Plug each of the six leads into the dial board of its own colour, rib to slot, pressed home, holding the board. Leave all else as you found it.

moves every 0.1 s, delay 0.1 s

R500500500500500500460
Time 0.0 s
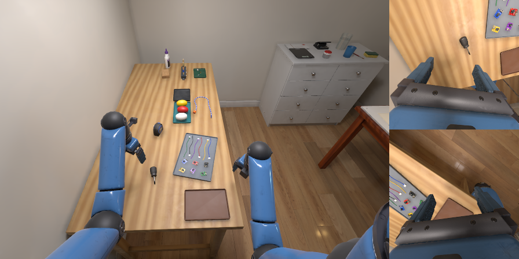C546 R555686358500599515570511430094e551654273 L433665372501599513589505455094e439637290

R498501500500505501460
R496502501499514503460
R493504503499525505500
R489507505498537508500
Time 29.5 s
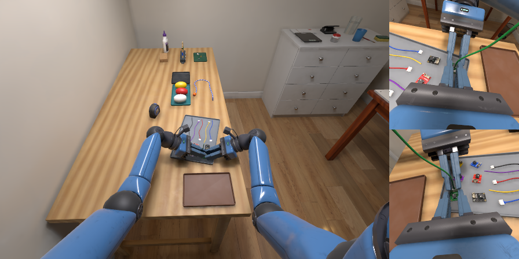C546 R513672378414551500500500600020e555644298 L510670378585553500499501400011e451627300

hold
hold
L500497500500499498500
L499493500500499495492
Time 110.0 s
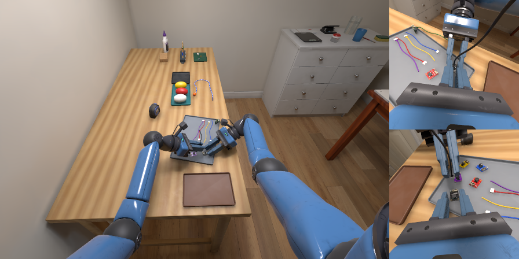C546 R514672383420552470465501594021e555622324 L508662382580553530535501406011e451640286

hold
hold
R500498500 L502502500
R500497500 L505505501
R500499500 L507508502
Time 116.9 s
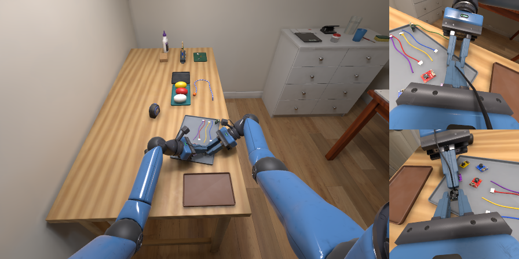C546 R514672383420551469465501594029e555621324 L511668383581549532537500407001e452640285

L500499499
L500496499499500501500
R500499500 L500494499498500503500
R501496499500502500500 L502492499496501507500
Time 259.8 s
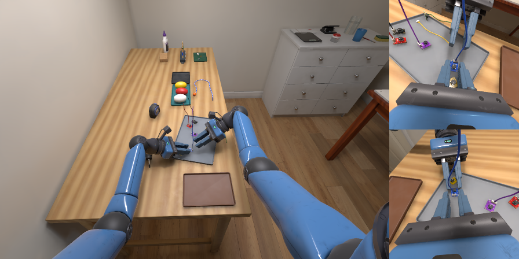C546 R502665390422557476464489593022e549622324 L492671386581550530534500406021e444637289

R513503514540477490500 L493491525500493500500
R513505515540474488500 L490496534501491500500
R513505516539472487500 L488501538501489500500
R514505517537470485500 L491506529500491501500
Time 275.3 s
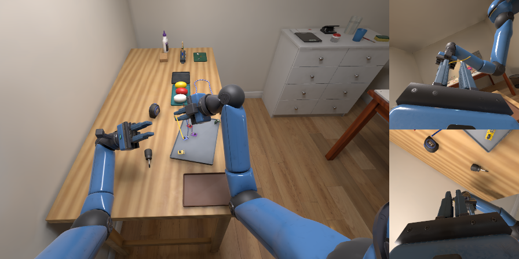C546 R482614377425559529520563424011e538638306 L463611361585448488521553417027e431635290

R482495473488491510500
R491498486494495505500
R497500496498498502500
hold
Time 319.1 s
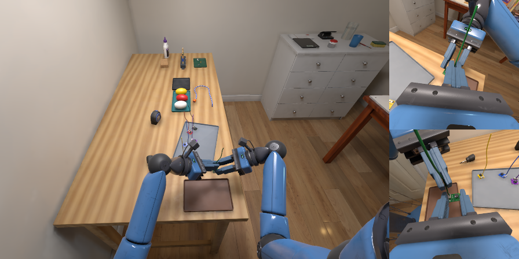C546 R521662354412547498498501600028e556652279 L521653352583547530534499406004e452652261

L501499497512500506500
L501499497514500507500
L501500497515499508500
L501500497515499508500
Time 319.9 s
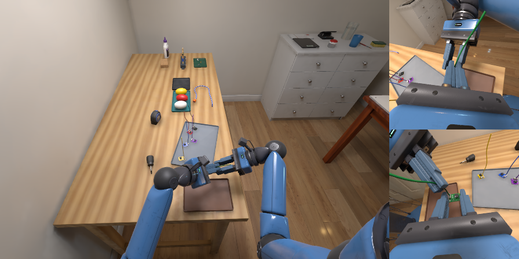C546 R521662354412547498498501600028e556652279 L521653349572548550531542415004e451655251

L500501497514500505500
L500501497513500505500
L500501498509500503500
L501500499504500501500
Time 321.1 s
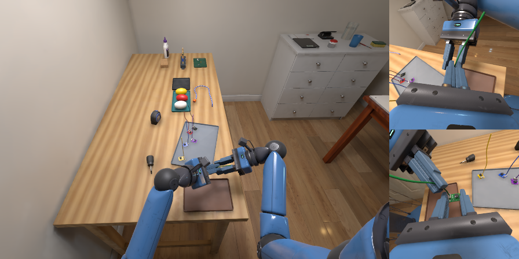C546 R521662354412547498498501600028e556652279 L522653349574547548532539413004e451654252

L498500503485501493500
L499500503485501493500
L499500503486500493500
L499500502488500494500
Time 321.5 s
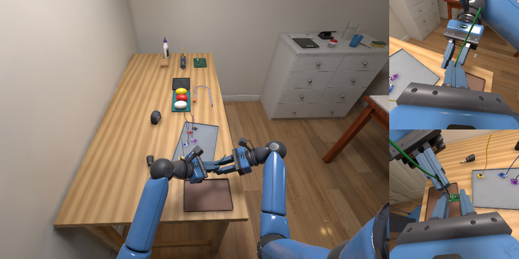C546 R521662354412547498498501600028e556652279 L521653351580548536534513407004e452653258

L499500501492500496540
L500500500497500498540
L500500500499500499540
L500500500500500500540
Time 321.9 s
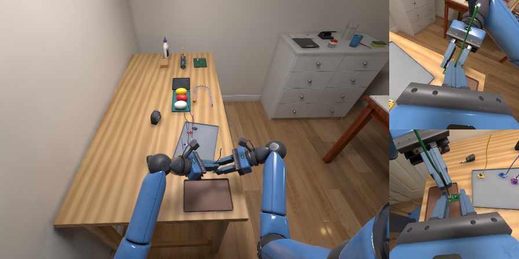C546 R521662354412547498498501600028e556652279 L521653351583547530534499406004e452652261

L500499500500500500540
L500499500500500500533
L500500500
hold
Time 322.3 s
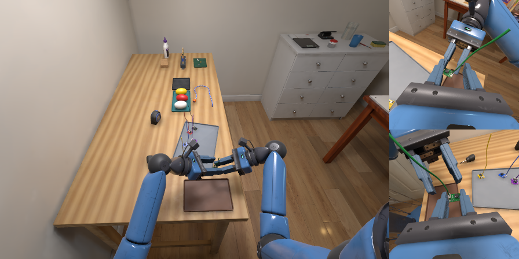C546 R521662354412547498498501600028e556652279 L521653352583547530534499406052e452652261

hold
hold
hold
hold
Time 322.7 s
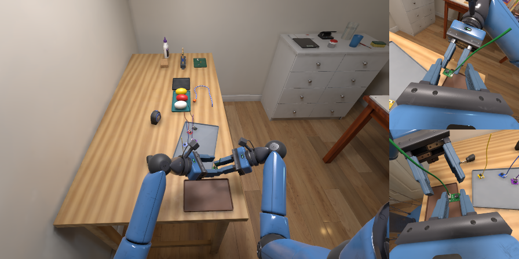C546 R521662354412547498498501600028e556652279 L521653352583547530534499406056e452652261

hold
hold
hold
hold
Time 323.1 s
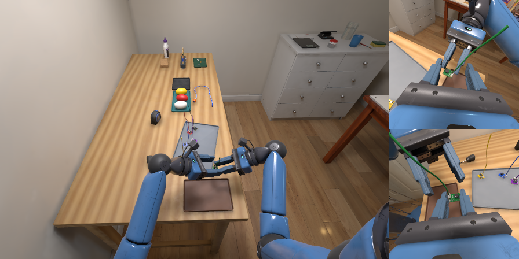C546 R521662354412547498498501600028e556652279 L521653352583547530534499406056e452652261

hold
L495497498
L489494496
L481490493
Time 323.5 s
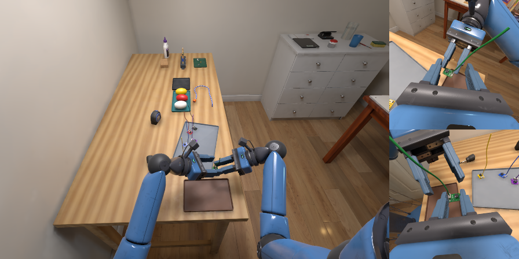C546 R521662354412547498498501600028e556652279 L520653351583547530534499406056e451652261

R500500500 L473486490
R498502505500501500500 L463483488
R496505510500503500500 L454482486
R494509517500504501500 L449480485
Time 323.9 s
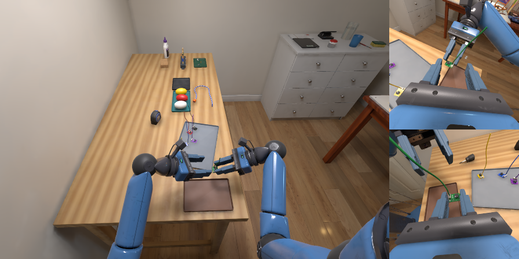C546 R521662355412547499499501600028e556652280 L508647347583547530535499406056e448653258

R492512523500505501500 L450481485
R490514526500506500500 L461486487
R491515527500507500500 L474490491
R491514527500507500500 L487495496
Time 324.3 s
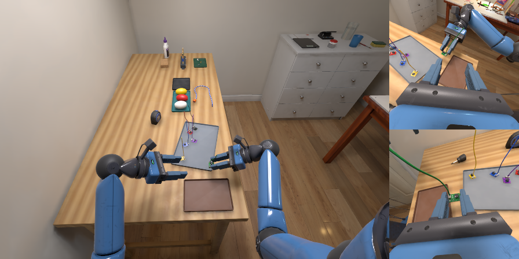C546 R517667364411546504506501600028e556651283 L488639341583547530535499406056e443654255

R491514527500506499500 L496498499
R491515526500506499500
R491514524500506499500
R494514518500504499500
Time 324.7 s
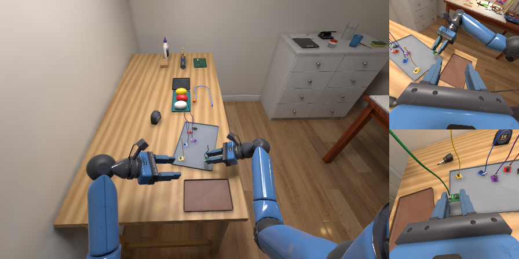C546 R513674376412546512515502599028e554648290 L484638340583547530534499406056e442654255

R497515512500503499500
R498515505
R499513501
R500510500
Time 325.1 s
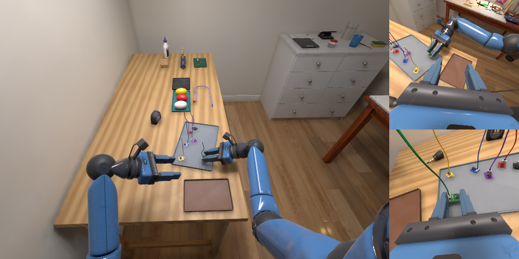C546 R511681382413547516519502598028e554647293 L484638340583547530534499406056e442654255

R501507500
R501504499
R500502499
hold
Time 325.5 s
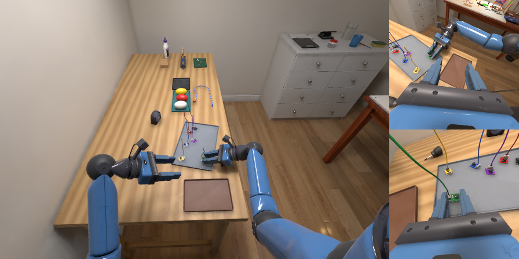C546 R511684382413547516519502598028e554647293 L484638340583547530534499406056e442654255

R500500500
hold
hold
hold
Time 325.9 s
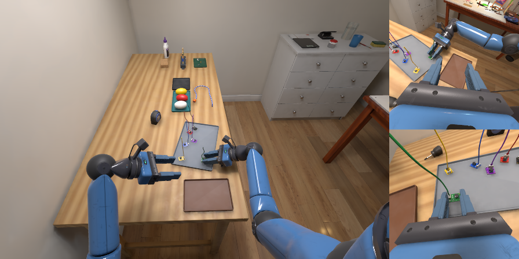C546 R511685382413547516519502598028e554647293 L484638340583547530534499406056e442654255

R500500500500500500510
R500500500500500500509
hold
hold
hold
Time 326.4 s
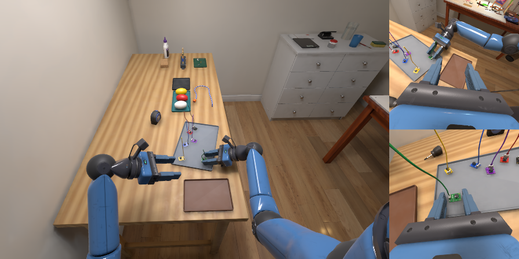C546 R511685382413547516520502598038e554647293 L484638340583547530534499406056e442654255

hold
hold
hold
hold
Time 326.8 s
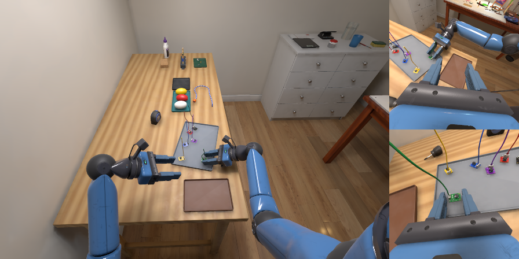C546 R511685382413547516520502598037e554647293 L484638340583547530534499406056e442654255

hold
R501497499
R503494499
R509490498
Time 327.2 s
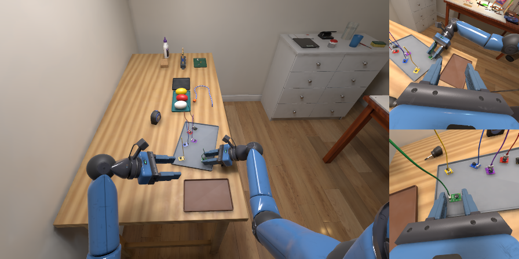C546 R512684382413547516520502598037e554647293 L484638340583547530534499406056e442654255

R516485496
R523477491
R526472487
R522475487
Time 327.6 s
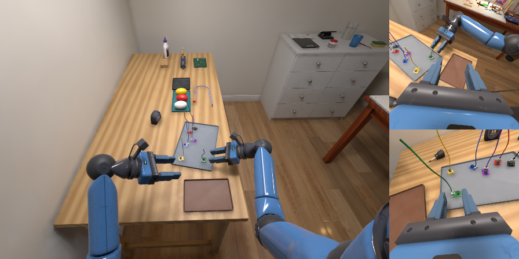C546 R520676379414547517520502598037e556648291 L484638340583547530534499406056e442654255

R516481489500499500540 L500500499500500500538
R508490493500499500540 L500500500
R502497498500500500540
R499500500500500500540
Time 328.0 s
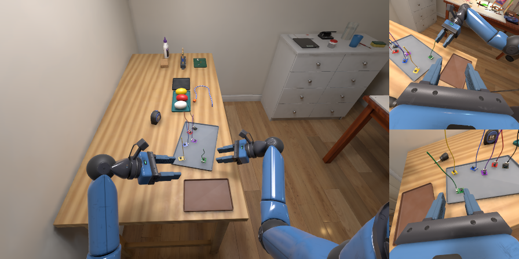C546 R525669375414548516519502598051e558649288 L484638340583547530534499406058e442654255

R499500500500500500535
hold
hold
hold
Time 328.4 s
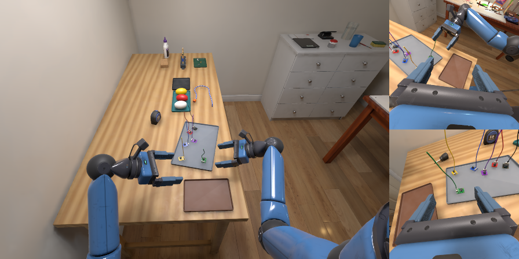C546 R525669375414548516520502598094e558649288 L484638340583547530534499406094e442654255

hold
hold
hold
hold
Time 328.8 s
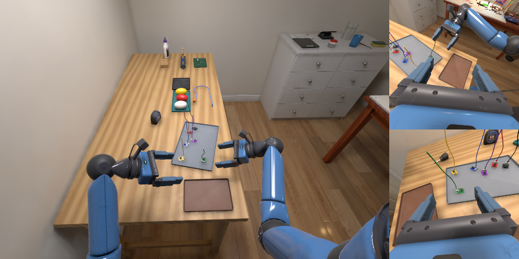C546 R525669375414548516520502598094e558649288 L484638340583547530534499406094e442654255

hold
hold
hold
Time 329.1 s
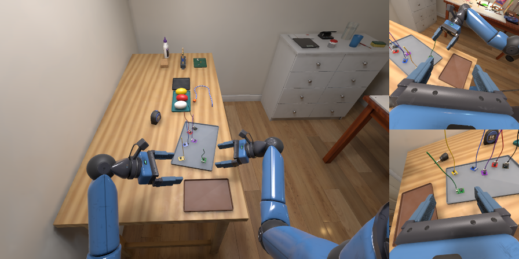C546 R525669375414548516520502598094e558649288 L484638340583547530534499406094e442654255

hold
hold
hold
hold
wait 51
done
